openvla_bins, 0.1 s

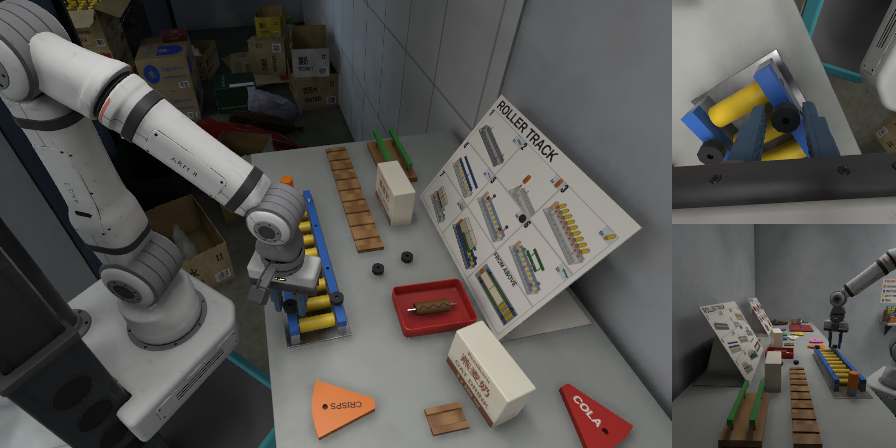R -81 147 741, 1 72 69, -98 -14 16, 33. Base. Camera 683, -1 -72 -69

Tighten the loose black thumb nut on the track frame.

128 128 128 128 99 101 76 128 128 128
